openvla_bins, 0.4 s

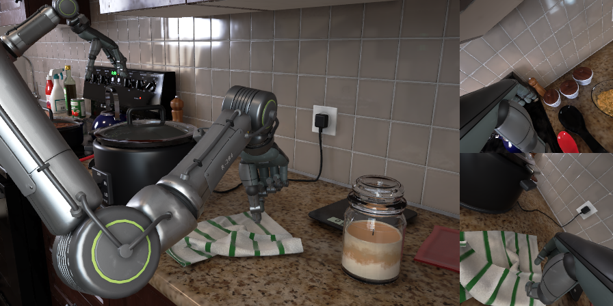R 59 118 831, 10 98 18, 20 -20 96, 24, tips 18 26 148, 18 85 150, 8 52 88, -12 48 78, -26 46 71. L -431 -277 1404, 0 97 26, -74 17 -66, 114, tips 18 13 147, 25 -124 148, 5 -124 149, -15 -125 145, -33 -123 122. Camera 403, 0 -97 -26

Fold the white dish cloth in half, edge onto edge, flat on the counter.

152 128 132 141 176 150 54 128 128 128 128 128 128 128 128 128 128 128 128 128 128 128 128 128 128 128 128 128 255 128 128 128 128 128 128 128 128 128 128 128 128 128 128 128
